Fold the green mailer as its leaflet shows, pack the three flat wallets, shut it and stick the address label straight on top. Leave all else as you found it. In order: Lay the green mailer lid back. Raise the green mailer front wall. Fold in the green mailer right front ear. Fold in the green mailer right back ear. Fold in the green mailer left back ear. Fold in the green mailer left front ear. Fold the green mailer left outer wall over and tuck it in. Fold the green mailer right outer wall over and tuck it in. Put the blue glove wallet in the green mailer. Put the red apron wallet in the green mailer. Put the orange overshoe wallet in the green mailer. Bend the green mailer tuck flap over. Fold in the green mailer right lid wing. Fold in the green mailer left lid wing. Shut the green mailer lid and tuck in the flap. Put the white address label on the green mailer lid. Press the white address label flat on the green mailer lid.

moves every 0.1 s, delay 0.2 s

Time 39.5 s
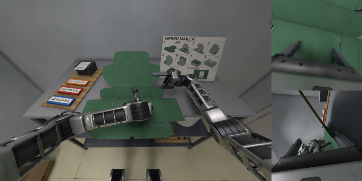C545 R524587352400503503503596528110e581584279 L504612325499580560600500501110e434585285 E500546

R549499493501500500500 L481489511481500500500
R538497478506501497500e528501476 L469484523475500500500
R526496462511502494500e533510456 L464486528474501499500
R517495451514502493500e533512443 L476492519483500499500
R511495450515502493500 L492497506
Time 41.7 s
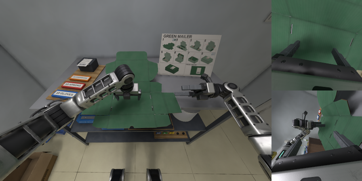C545 R554584329401513509515586548110e604585252 L490606335500597524600500501110e429577290 E500546

hold
hold
hold
hold
hold
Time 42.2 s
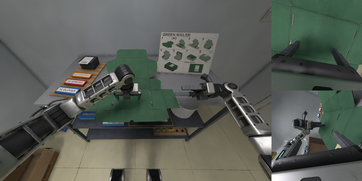C545 R554584329401513509516586548110e604585252 L490606334500597524600500501110e429577290 E500546

R495511486512502494460 L488506516499499500500
R489522471523504488460 L476513529497499500500
R486526465527504487460 L478515527
R484526465527504487460 L487514517499500500500
R479526465527504487460 L493514508
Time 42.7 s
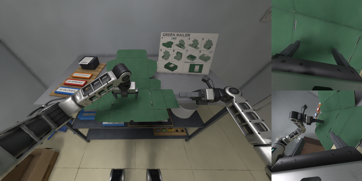C545 R551589323403519515525575562072e605587243 L485609341499598522600500502110e427576290 E500546

R473526465526504487466 L497513502
R467527464525503487500 L499512500
R465526467524503488500
R465525476521503490500
R465525487516502492500
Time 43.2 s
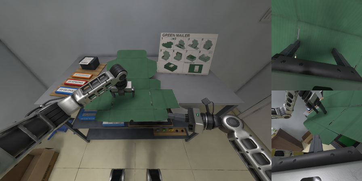C545 R538604303412531535544527586000e596591213 L481613346500598522600500502110e426576291 E500546

R467524504508501495500
R469524517
R469522522500500500500
R471518521499500499500
R480501514497500496500e488510517
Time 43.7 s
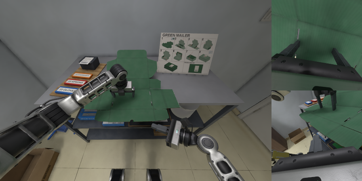C545 R519617300417531546548500587000e581596205 L481613346500598522600500502110e427575291 E500546

R489483507495499492500e495506514 L499512499499500500500
R494470506493499488500e499506522
R498464510492499485500e499508535
R498465518491500484500e495510554
R498469526491500484500e492507568
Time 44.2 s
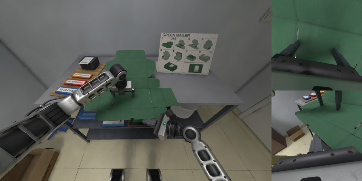C545 R510614306421543543548500588000e576601215 L481613347499597522600500502110e426575291 E500546

R499477533492500486500e490501572
R499485537493500488500
R499495537496500493500
R499503534
R500508527
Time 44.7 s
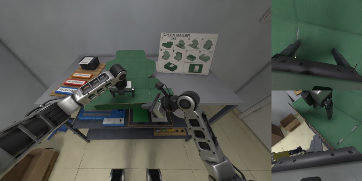C545 R510600320437569535548500588000e572603248 L481613347499597522600500502110e426575291 E500546

R500511522
R500514518
R501515514
R501513511
R501510508
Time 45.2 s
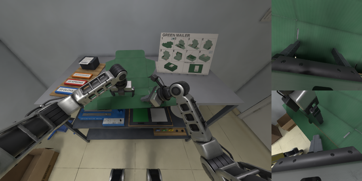C545 R509604332438571533548500588000e570601257 L481613347499597523600500503110e426575291 E500546

R501502500
R501494491
R501489484
R501489479e500503489
R501492477
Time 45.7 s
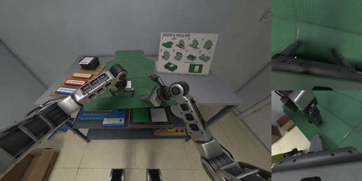C545 R509603332438570534548500588000e571601257 L481613347499597523600500503110e426575290 E500546

R500495475500500502500
R501500474501500504500
R501503475502500504500
R500503485502500503500
hold
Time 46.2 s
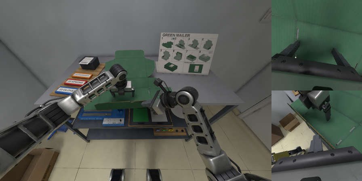C545 R510600319436568535549500587000e572603247 L481613347499597522600500503110e426576290 E500546

hold
hold
hold
hold
R500501502
hold
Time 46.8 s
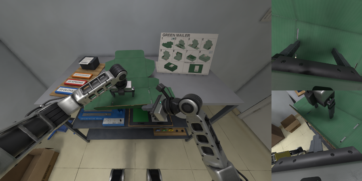C545 R510600315434566537549500587000e573604241 L481613347499597522600500503110e426575290 E500546

R500501502
hold
hold
R520501495497501500500
R538503490494504500500e520497482
R535506492488511501500
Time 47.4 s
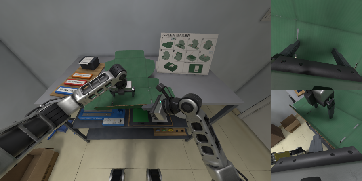C545 R510600315434566537549500587000e573604242 L481613347499597522600500503110e426575290 E500546

R522508497482517502500
R516510500478520502500
R515511500477521502500
R514510500477521501500
R514510499477520501500e497500510
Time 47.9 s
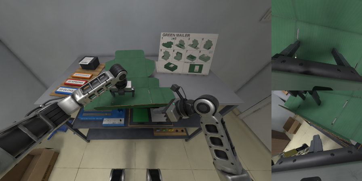C545 R525603312441573533567522571000e577603237 L481613347499597522600500503110e426575290 E500546

R515510499477520502500e512495510
R515509501478520502500e525490512
R516504510483516501500e528487519
R516497521488511501500e527484527
R512490532e524480535
